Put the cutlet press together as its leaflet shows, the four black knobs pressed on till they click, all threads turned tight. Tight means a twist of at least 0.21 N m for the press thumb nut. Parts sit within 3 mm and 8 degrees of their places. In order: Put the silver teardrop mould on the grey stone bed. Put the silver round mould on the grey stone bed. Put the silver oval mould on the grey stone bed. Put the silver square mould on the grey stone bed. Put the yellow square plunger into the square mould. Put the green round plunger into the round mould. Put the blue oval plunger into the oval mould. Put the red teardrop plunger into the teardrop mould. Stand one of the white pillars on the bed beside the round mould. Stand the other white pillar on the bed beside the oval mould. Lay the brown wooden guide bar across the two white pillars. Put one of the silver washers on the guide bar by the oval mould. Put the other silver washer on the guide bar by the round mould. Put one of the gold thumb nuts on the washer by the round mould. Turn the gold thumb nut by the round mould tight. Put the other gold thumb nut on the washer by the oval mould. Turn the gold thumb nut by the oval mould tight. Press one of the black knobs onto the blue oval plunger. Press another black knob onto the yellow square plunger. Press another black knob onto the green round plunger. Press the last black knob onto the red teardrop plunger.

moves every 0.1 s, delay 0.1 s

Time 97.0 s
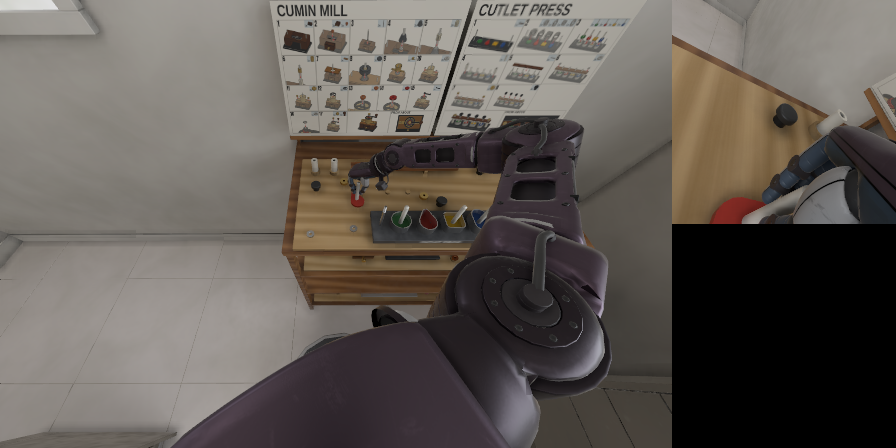C557 R519640371500600500414500550007t512526605i520546605m506545606r491533555l482533550e579561320 E470557

Rt501509498i499493499r500500498
Rr500500497
Rr500500498l500500498
hold
R499499498
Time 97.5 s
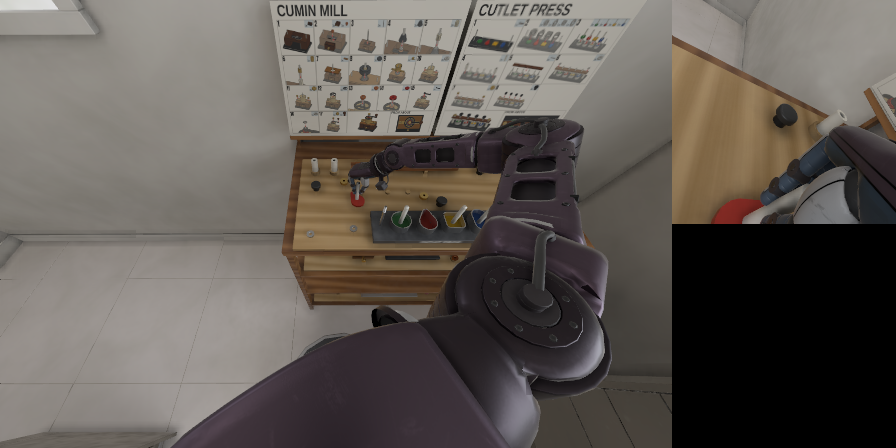C557 R519640371500600500414500550005t511528605i521544606m505546606r491534552l482533547e579561320 E470557

Rr500501499l500501499
hold
R500499499
hold
hold
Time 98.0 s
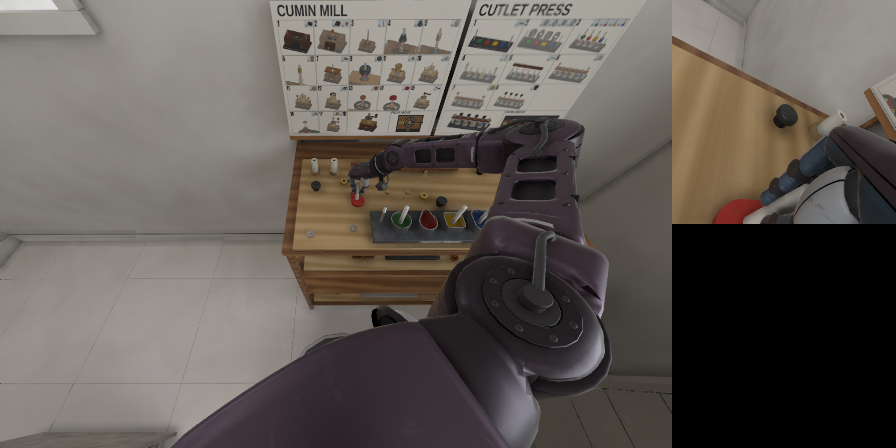C557 R519639371500600500414500550005t511528605i521544606m505546605r492534551l482534546e579561320 E470557

R500489498
R501478497
R507468495t503507498m500498498r500500499
R514464491500501500500
R522464487500503500500
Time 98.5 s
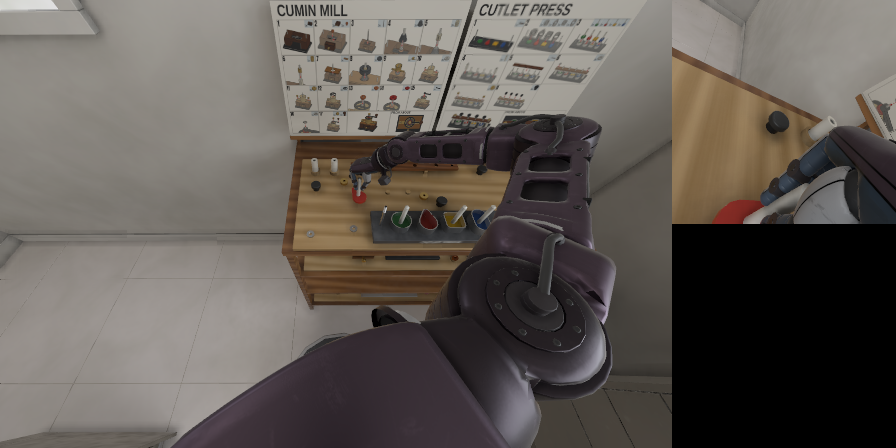C557 R520633370500600500414500550005t511528605i521544606m505546605r492534551l482534546e582559318 E470557

R528465483500504500500t503508498i498494498
R534469480499504500500t503509498l501500499
R538471478499504500500r500501499
R541473475499504500500e529500456
R544475474500504500500i498494498r500501499l500500499e528504451
